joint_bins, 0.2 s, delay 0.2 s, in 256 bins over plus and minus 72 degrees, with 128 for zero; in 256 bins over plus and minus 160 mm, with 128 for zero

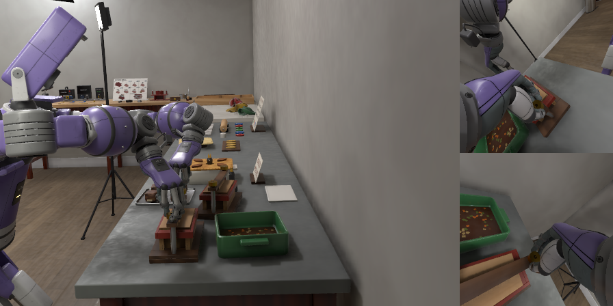R joints 133 50 -107 112 64 -95 111, 529 -254 124, 1 1 -100, 63 -78 0, 20, tips 13 30 124, 24 65 125, 6 64 125, -11 43 56. L joints 111 14 -76 65 113 -82 -62, 530 -46 124, 0 0 -100, 37 93 0, 19, tips 17 -29 124, 23 -62 125, 6 -64 125, -11 -43 56. Torso joints 432. Base. Camera 678 -1327 490, 0 98 -20, 100 0 -3

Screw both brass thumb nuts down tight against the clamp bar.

128 142 129 136 122 150 92 66 128 127 128 128 130 128 128 130 128 128 128 128 130 140 122 153 113 152 175 64 128 129 128 128 127 128 128 126 128 128 128 128 128 128 128 128
